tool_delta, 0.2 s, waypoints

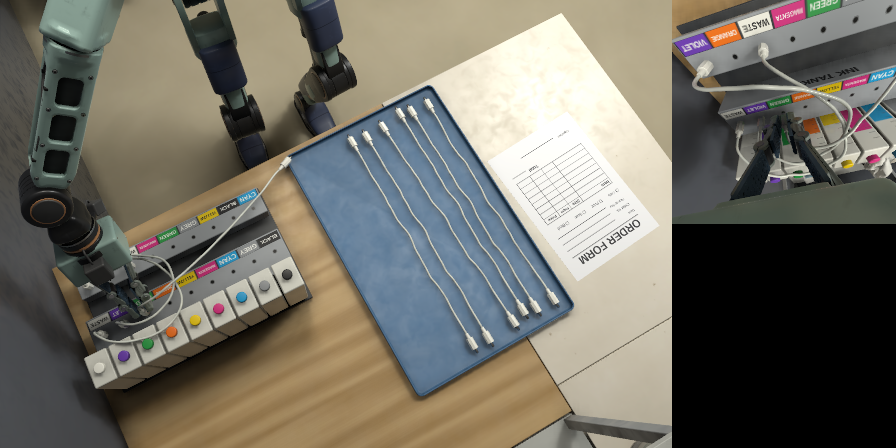R -340 1044 142, 21 89 -41, 89 0 46, 12. Base. Camera 1160, 0 96 26, 100 0 0

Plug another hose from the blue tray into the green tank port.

R504500506500500500488 B500500500
